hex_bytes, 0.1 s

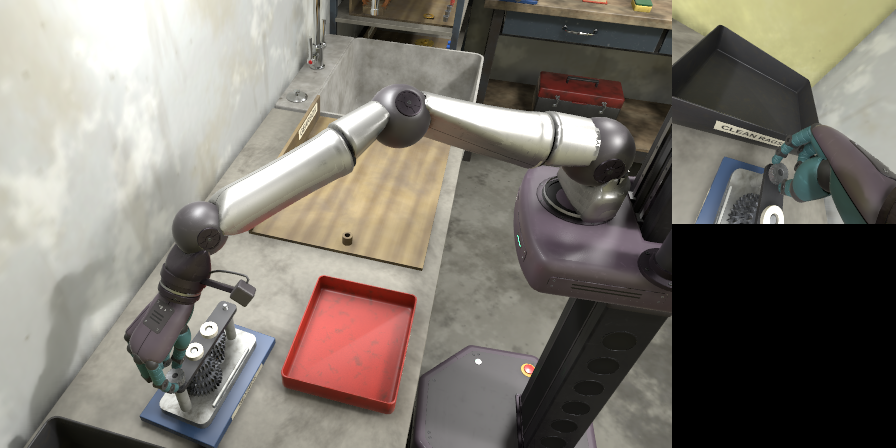R -233 706 424, 0 100 0, -59 0 -81, 5, tips 2 32 125, 27 60 125, 7 45 69, -10 41 62, -22 41 56. Base. Camera 1697, 1 68 73, 100 -1 0

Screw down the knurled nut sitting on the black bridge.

800800800800800800FFF8128017F67F28077FD800800800800800800800800800800800800
